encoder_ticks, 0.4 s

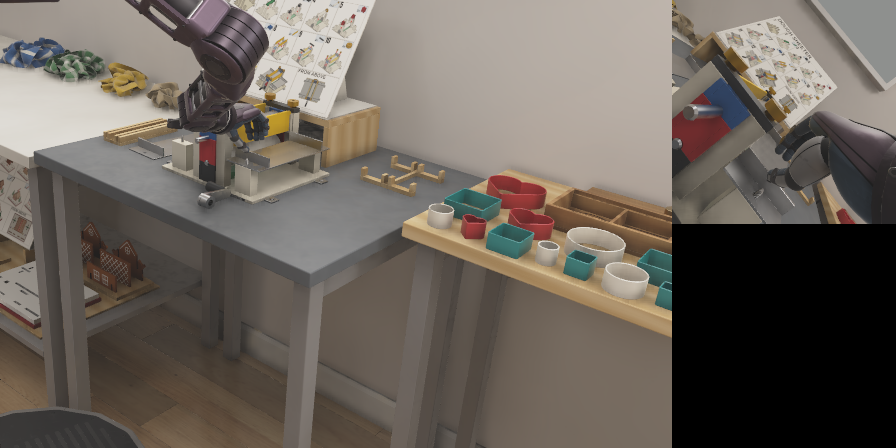R joints 52 36 -110 98 -41 -52 106, 482 -39 933, 52 13 -84, 72 46 52, 19, tips 12 21 105, 17 53 105, 3 52 105, -11 53 102, -23 54 91. Torso joints 854. Base. Camera -286 -1295 1415, 57 71 -40, 80 -60 8
2635,2455,795,3160,1578,1460,3260,19,12,21,105,17,53,105,3,52,105,-11,53,102,-23,54,91,854,0,0,2048

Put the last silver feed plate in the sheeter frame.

2726,2505,789,3313,1695,1417,3164,14,13,26,104,17,52,105,3,52,105,-11,53,102,-23,54,91,854,0,0,2048
